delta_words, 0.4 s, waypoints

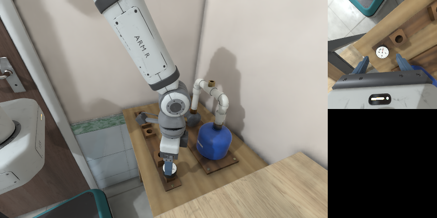R 26 400 298, 0 100 0, 17 0 99, 80. Base. Camera 514, 1 57 82, 100 -1 0

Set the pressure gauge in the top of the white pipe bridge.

R down 58 away 1 tipnear 1 close 16 B500500500
